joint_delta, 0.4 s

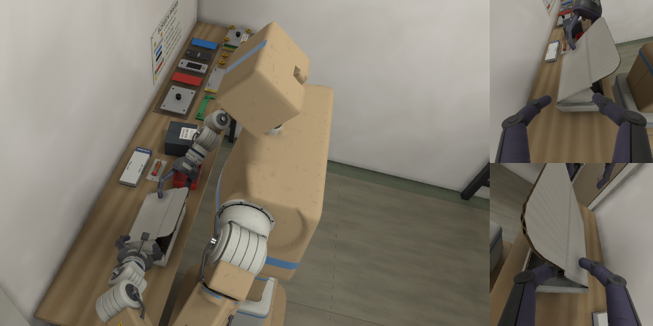R joints 20 48 -68 119 -15 -22 89, 296 -68 114, 36 74 -57, 85 0 53, 19, tips 0 -17 145, 0 19 146. L joints 19 56 -43 123 -46 -7 121, 301 136 164, 20 -76 -62, -97 -7 -23, 65, tips 0 41 146, 0 -40 146. Torso joints 644. Base. Camera 18 675 1242, 4 -65 -76, -97 -21 13

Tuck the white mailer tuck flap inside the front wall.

R501499500498498501502501t500499500i500499500 L619434491495372535715499t500499500i500499500 B500500500
